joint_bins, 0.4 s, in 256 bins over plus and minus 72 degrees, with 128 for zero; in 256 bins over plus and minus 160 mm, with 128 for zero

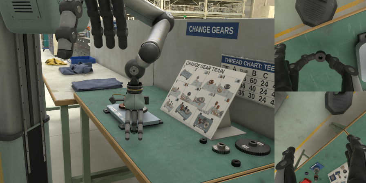R joints -5 122 11 129 -72 27 48, 375 -398 422, 0 0 -100, 0 100 0, 126, tips 0 -75 145, 23 74 147, 0 74 147, -23 74 147. L joints 61 40 -111 122 -66 -40 94, 275 162 54, 0 0 -100, -27 96 0, 21, tips 0 21 143, 23 -88 140, 0 -18 145, -23 -87 140. Torso joints 938. Base. Camera 553 -763 450, -27 93 -25, 96 28 2

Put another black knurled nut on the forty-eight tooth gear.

128 128 128 128 128 128 128 255 128 128 128 128 128 128 128 128 128 128 128 128 129 160 134 147 126 130 182 13 128 129 129 128 133 130 128 127 129 128 134 130 127 128 128 128
